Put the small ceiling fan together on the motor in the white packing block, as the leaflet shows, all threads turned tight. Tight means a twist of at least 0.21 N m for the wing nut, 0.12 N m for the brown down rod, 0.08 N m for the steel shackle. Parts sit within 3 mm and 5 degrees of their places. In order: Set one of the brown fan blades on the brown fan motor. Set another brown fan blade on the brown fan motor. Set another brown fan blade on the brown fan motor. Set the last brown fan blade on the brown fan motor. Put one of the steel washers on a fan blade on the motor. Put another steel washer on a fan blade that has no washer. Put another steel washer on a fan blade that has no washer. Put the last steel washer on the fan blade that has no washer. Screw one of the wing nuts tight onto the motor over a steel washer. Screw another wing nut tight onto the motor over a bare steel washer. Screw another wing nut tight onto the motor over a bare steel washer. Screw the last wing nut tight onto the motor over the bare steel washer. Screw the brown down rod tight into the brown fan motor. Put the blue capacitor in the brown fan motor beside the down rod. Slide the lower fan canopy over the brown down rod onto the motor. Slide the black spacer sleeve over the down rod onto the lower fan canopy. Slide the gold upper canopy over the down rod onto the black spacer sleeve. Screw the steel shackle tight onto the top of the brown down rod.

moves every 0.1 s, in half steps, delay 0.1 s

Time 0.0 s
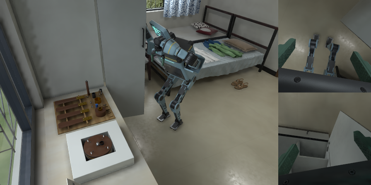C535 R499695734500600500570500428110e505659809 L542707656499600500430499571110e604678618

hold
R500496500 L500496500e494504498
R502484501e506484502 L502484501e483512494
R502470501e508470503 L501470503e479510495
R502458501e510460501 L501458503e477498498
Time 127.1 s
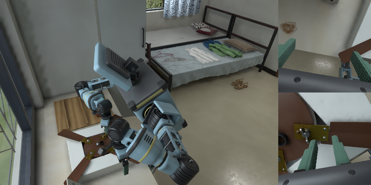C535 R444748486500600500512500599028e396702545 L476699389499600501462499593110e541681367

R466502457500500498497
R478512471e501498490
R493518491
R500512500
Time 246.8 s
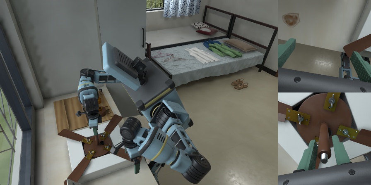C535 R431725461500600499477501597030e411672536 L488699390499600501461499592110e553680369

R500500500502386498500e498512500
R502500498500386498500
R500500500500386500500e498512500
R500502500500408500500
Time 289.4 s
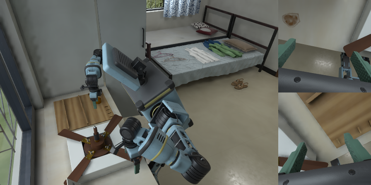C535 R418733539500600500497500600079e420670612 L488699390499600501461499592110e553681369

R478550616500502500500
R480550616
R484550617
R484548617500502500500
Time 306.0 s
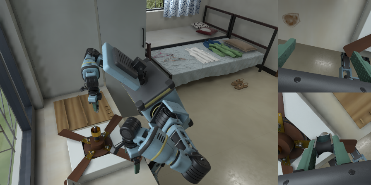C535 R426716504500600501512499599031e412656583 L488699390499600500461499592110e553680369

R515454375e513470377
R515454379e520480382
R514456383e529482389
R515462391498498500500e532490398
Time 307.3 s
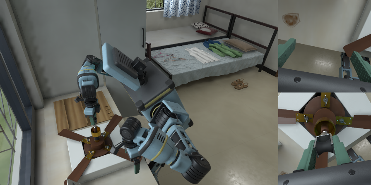C535 R431703461500600500511500599031e421648537 L488699390499600501461499592110e553680369

R500502502
R500504502
R498506502
R498508502
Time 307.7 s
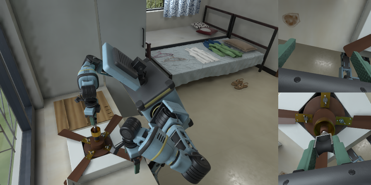C535 R431704461500600500511500599031e420649537 L488699390499600501461499592110e553680369

R500508500
R500508500
R500510500
R500510500
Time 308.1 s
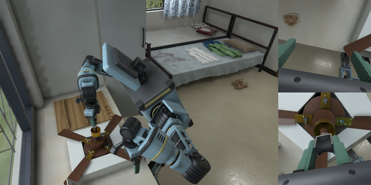C535 R431706461500600500511500599031e420649537 L488699390499600501461499592110e553680369

R500508500
R500506500
hold
hold
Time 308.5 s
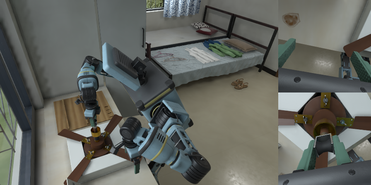C535 R431707461500600500511500599031e419650537 L488699390499600501461499592110e553680369

R500500500
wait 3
R500502502502550502500
R502504502502600502500e516474500
R502504502502618502500
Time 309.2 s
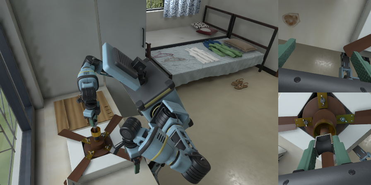C535 R431707461500600500536500593031e420650537 L488699390499600501461499592110e553680369

R502504502502618502500e522468499
R502504502502618502500e527464498
R502504502502618502500
R502504502501620504500e531466497
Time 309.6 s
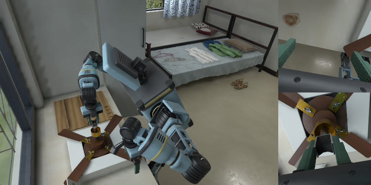C535 R431707461501600500595499530031e424642537 L488699390499600501461499592110e553680369

R502504502501620504500e535464495
R500504502501620504500e537464494
R500504502501618504500e540464492
R500504502501610504500
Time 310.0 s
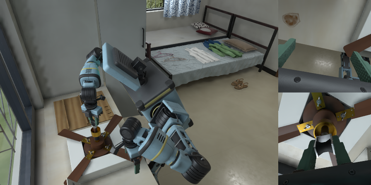C535 R431707461501600500583499444031e431635537 L488699390499600501461499592110e553680369

R500504502501602504500
R500504502501600504500e521486495
R500504502501598504500e511494496
R500504502501586504500e505498497
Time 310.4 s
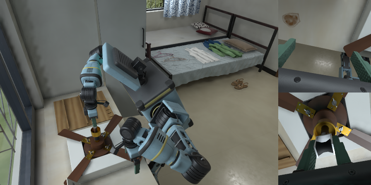C535 R432707461501600499520499402031e436631535 L488699390499600501461499592110e553681369

R500504502502550502500
R500504502502516502515
hold
hold
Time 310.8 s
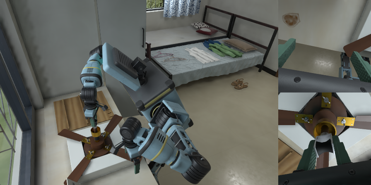C535 R432708461501600499488499401031e437631535 L488699390499600501461499592110e553681369

hold
hold
hold
hold
hold
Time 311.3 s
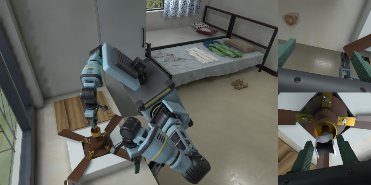C535 R432708461500600500488500401046e437631535 L488699390499600501461499592110e553681369

R500500500500484500500e483512504
R502500500500440498500e439550515
R502500500502400498500e411588515
R496500499500384500500
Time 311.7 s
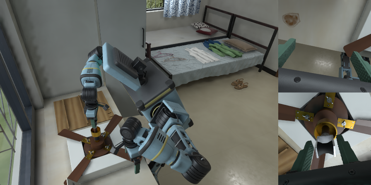C535 R432708461501600500509500400046e431635536 L488699390499600501461499592110e553680369

R496500499500382498500
R502500500502382498500
R502500500502382498500e480534499
R498500500500382498500
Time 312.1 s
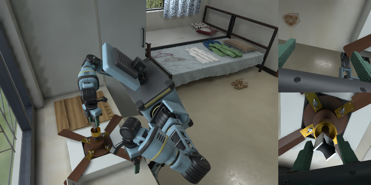C535 R432708462500600500582500443046e420649537 L488699390499600501461499592110e553680369

R498500500500380498500e486528496
R500502500500380498500
R500500500500384498500e492518497
R500500500502390500500e498506498
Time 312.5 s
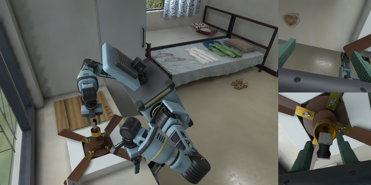C535 R431708462500600500595500530046e416656537 L488699390499600501461499592110e553681369

R500500500502394500500
R500500498502390498500e493522493
R498500498500390498500
R500500498500428500500e496510499
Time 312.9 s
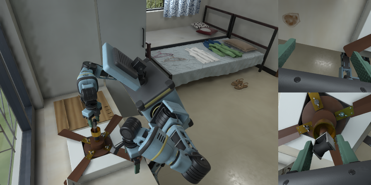C535 R431708462500600501542499591046e415659536 L488699390499600501461499592110e553681369

R500502500500472500477
hold
hold
hold
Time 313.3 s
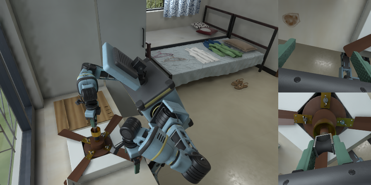C535 R431708461500600500511500599032e415661536 L488699390499600501461499592110e553680369

R500500500500506500500
R500500500500546500500
R500500502500592502500e508480503
R500500502500614502500
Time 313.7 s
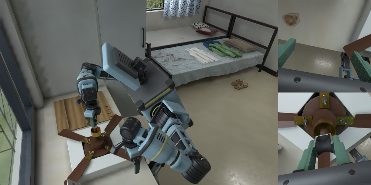C535 R431708461500600500525500597031e415660536 L488699390499600501461499592110e553680369

R500500502500618502500e512472504
R500500502500618502500
R502500502500618502500e514470504
R502500502500618502500
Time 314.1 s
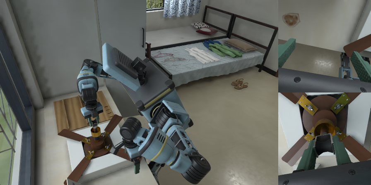C535 R431708461500600500590500543031e417655537 L488699390499600501461499592110e553681369

R502500502500620502500e518466503
R502500502499620504500
R502500502499618504500
R502500502499618504500e522466501
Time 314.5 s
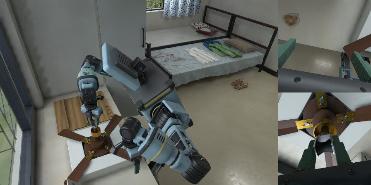C535 R431708461501600500590499455031e420648537 L488699390499600501461499592110e553680369

R502500502499618504500
R502500502501618504500e531462497
R502500500501614504500
R502500500502574502500
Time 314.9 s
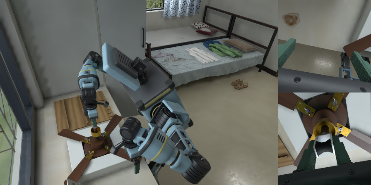C535 R431708461501600499521499402031e425642537 L488699390499600501461499592110e553681369

R502500502502528502515
hold
R502500500
hold
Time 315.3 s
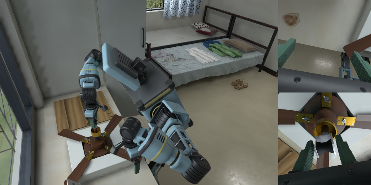C535 R431708461500600500488500401047e427639537 L488699390499600501461499592110e553681369

R500500500500494500500
R500500500500454500500e477526503
R500500500500408498500
R500502500500386498500e469540501
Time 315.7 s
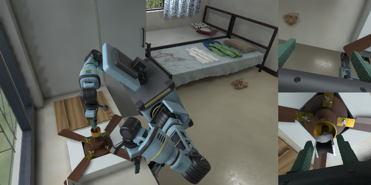C535 R432708461500600500503500400046e425641537 L488699390499600501461499592110e553681369

R500500502502382498500
R500500500502380498500e482530499
R500500500500380498500
R500500500500382498500e484528500
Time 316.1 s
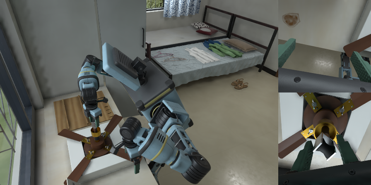C535 R431708462500600500579500438046e420649537 L488699390499600501461499592110e553681369

R498500500502382498500
R498500500502382498500e488526496
R500502500500382498500e492518499
R500500500500388500500e494514499
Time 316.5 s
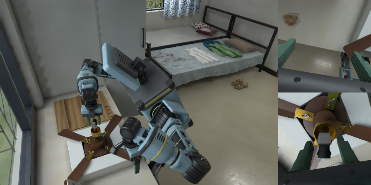C535 R431708462501600501597499523046e417656537 L488699390499600501461499592110e553680369

R500498500500394500500e494514497
R500500498502392498500
R498500498502386498500e495518495
R498500498500412498500
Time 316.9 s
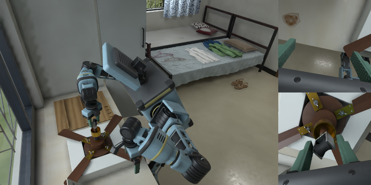C535 R431708462500600500549500587046e415659536 L488699390499600501461499592110e553680369

R500500500500462500500
hold
hold
R500500500500500500477
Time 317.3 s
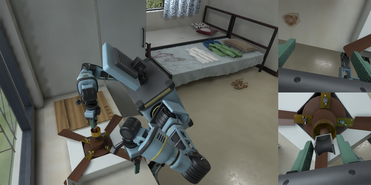C535 R431708461500600500511500599046e415661536 L488699390499600501461499592110e553680369

hold
hold
hold
hold
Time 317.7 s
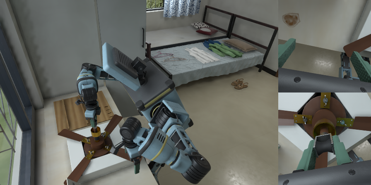C535 R431708461500600500511500599032e415661536 L488699390499600501461499592110e553680369

R500500500500532500491
R500500500500580500500
R500500502500608502500e507478505
R500500502500618502500
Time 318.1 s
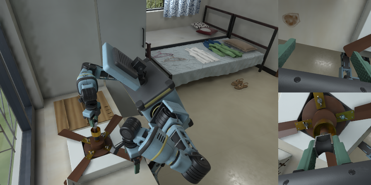C535 R431708461500600500548500588031e415660536 L488699390499600501461499592110e553680369

R500500502500620502500e512472502
R502500502500618502500
R502500502500618502500e516466504
R502500502500618502500
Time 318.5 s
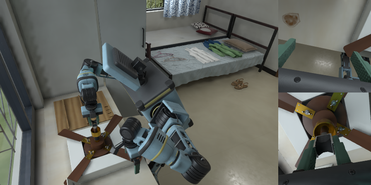C535 R431708461501600500598499517031e417655537 L488699390499600501461499592110e553681369

R502500502499620504500
R502500502499620504500e520466501
R502500502499618504500
R502500502499618504500e525464498
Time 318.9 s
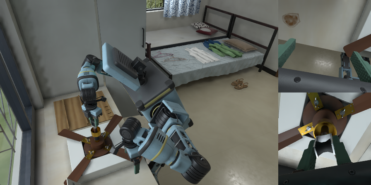C535 R431708461501600500575499433031e420648538 L488699390499600501461499592110e553680369

R502500500501618504500
R502500500501618504500e531464495
R502500500501588504500
R502500500502538502515
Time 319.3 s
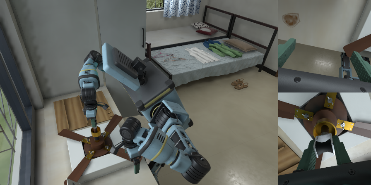C535 R431708461501600499498499400031e425641537 L488699390499600501461499592110e553681369

hold
R502500502502500502500
hold
hold
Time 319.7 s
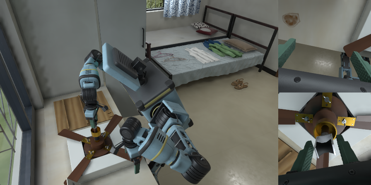C535 R432708461500600500489500401046e427640537 L488699390499600501461499592110e553681369

R500502500500468500500e480522501
R500500500500420498500
R500500500500390498500
R500500500500382498500e476538498
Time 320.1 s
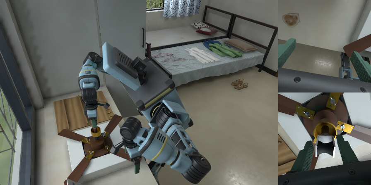C535 R431708461500600500528500404046e423644537 L488699390499600501461499592110e553680369

R500500500502382498500
R500500500502382498500e484530496
R498500500500382498500
R498500500500382498500e488524498
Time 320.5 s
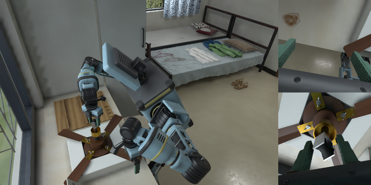C535 R432708461501600500592500461046e419652537 L488699390499600501461499592110e553681369

R498500500500386500500
R500500500500392500500e493518495
R500502500502392498500e496510497
R500500500502388498500
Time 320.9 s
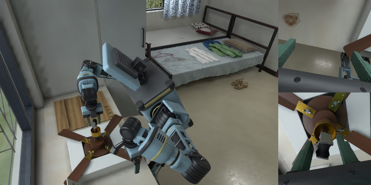C535 R431708462500600500590500543046e416657537 L488699390499600501461499592110e553681369

R500500498500382498500e493522493
R498500498500380498500
R498500500500400500500e495516495
R500500500500448500500
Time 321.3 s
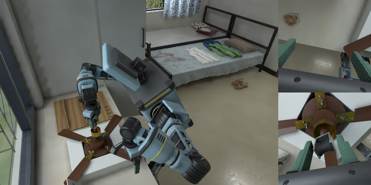C535 R431708461500600500525500597046e415661536 L488699390499600501461499592110e553681369

R500500500500484500477
hold
hold
hold
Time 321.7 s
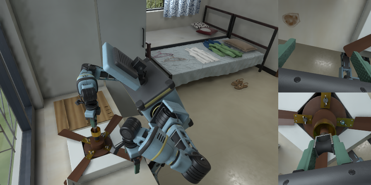C535 R431708461500600500511500599032e414662536 L488699390499600501461499592110e553680369

R500500500500520500500
R500500500500566502500
R502500500500602502500e508480501
R502500502500616502500
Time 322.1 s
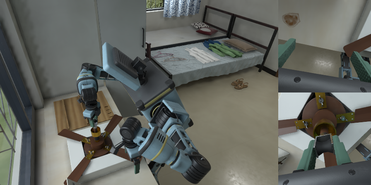C535 R431708461500600500542500591031e414661536 L488699390499600501461499592110e553680369

R502500502500620502500e511470506
R502500502500618502500
R502500500500618502500e514470502
R502500500500620502500
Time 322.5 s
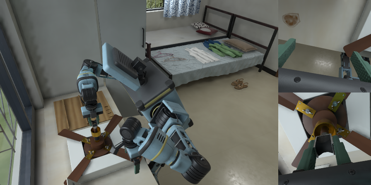C535 R431708461501600500597499524031e416656537 L488699390499600501461499592110e553680369

R502500502500618502500e516470502
R502500500499618504500
R502500500499620504500e520466501
R502500500499620504500
